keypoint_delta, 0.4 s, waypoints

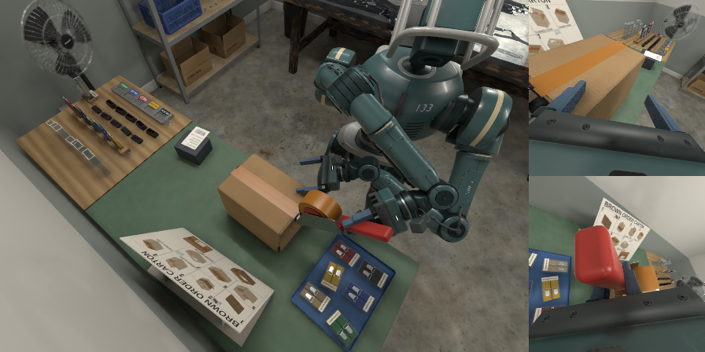R 192 624 230, -87 45 -21, -49 -78 38, 22. L 103 746 456, -91 40 14, 17 5 98, 105. Base. Camera 1830, -3 85 52, 100 3 0

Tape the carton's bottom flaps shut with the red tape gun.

R493501504489483510509513494 L496510496506504504506516504 B500500500
